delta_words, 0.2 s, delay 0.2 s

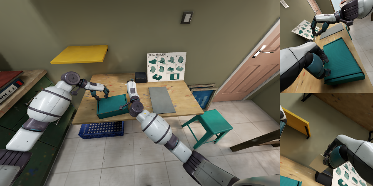R -81 516 579, -15 48 86, -3 -87 49, 0, tips 21 47 153, 30 65 154, 6 63 154. L -300 571 483, 3 100 1, -90 3 -44, 28, tips 21 -34 153, 30 -82 154, 6 -82 154. Base. Head -4 47. Camera 1489, 0 73 68, 100 0 0

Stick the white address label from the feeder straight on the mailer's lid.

R left 53 up 4 near 86 tipaway 1 ccw 2 tipleft 2 open 1t499502499i500498499m500499499 L right 0 open 1t500500500i500499500m500500500 B500500500
